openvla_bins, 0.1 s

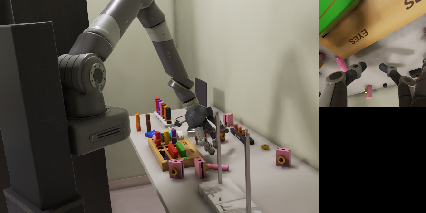R 209 157 1536, 45 89 9, 40 -30 87, 34, tips 0 -29 176, 30 125 157, 0 28 178, -30 124 157. Base. Camera 593, -8 -97 -24

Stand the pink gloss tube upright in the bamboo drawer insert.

129 129 119 131 126 135 53 128 128 128 128 128 128 128 128 128 128 128 128 128 128 128
